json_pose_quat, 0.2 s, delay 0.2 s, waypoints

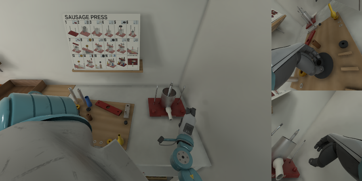R 498 129 157, 77 34 -54, 55 6 83, 40, tips 15 19 124, 21 74 125, 4 74 125. L 60 615 40, -1 0 -100, -94 33 0, 26, tips 15 -26 124, 24 -68 125, 7 -67 125. Base. Head 47 42. Camera 91 61 626, 50 54 -67, 74 -68 0
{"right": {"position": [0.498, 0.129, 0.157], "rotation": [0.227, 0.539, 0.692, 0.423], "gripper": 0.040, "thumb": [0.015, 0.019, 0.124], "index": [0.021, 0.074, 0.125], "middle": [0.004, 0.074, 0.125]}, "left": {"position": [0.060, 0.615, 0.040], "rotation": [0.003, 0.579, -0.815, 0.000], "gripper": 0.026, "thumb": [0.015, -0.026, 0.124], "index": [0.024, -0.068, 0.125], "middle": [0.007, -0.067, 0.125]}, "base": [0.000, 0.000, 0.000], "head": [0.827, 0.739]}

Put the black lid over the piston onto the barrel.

{"right": {"position": [0.497, 0.129, 0.157]}, "left": {"position": [0.060, 0.615, 0.055], "rotation": [0.003, 0.578, -0.816, -0.001], "gripper": 0.012, "thumb": [0.017, -0.050, 0.116], "index": [0.023, -0.054, 0.121], "middle": [0.006, -0.054, 0.120]}, "base": [0.000, 0.000, 0.001], "head": [0.814, 0.739]}
